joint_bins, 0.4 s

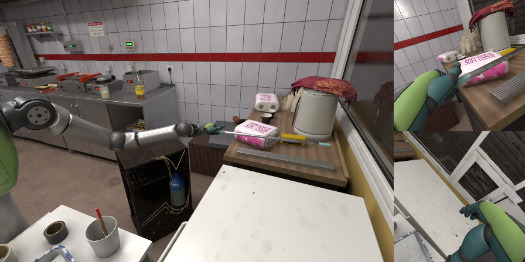R joints 129 18 -69 76 98 -99 39, 462 0 1470, 0 0 -100, 88 47 0, 96, tips 15 -12 123, 21 106 124, 4 106 125, -13 107 122, -28 104 102. L joints -3 45 38 73 -8 -46 72, 387 873 938, 39 43 -81, 5 -89 -45, 0, tips 54 -100 78, 22 -51 80, 5 -53 80, -12 -49 77, -29 -49 72. Camera 891 57 1459, -56 70 -44, 80 60 -4

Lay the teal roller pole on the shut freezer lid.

128 128 128 128 128 128 128 255 128 128 128 128 128 128 128 128 128 128 128 128 128 128 128 127 128 130 132 130 128 127 0 128 128 128 128 130 127 128 129 126 128 129 126 128 128 127
